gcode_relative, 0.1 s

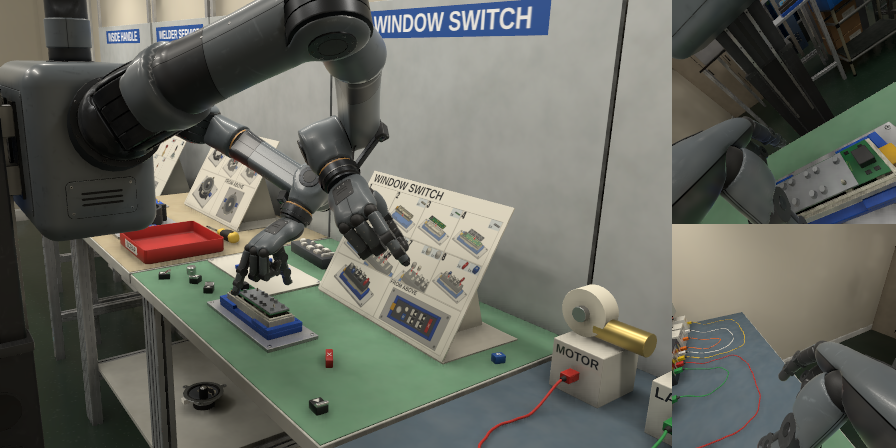R 397 -377 245, 44 -46 -77, -71 -70 1, 45, tips 17 4 124, 27 88 125, 6 44 75, -13 40 66. L 368 -15 86, -4 0 -100, 99 16 -4, 70, tips 17 12 122, 29 -106 124, 6 -44 75, -13 -40 67. Base. Camera -178 -1046 521, 55 79 -26, 82 -57 2

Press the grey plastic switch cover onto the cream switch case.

T1 G91 G1 X0.0 Y0.0 Z0.0 A0.0 B0.0 C0.0 S45.2
T2 G91 G1 X0.0 Y0.0 Z0.0 A0.0 B0.0 C0.0 S70.7
